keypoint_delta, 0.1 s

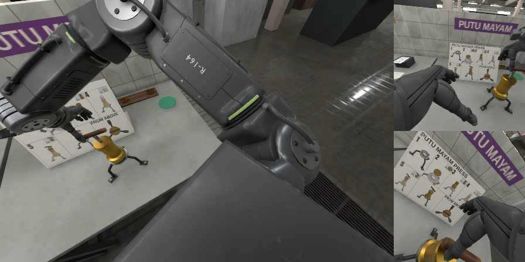R -395 366 264, 0 100 0, -42 0 91, 81, tips 7 -14 101, 18 89 104, 3 90 105, -11 90 102, -23 87 86. L -471 348 -7, 43 71 56, 79 0 -61, 81, tips 13 10 103, 18 -89 104, 3 -90 105, -11 -90 102, -24 -88 86. Base. Camera 630, 0 82 57, 100 0 0

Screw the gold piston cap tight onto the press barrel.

R495500506496500504500500496t512507502m500500500r500499500l500501500 L498501501500500500500500500
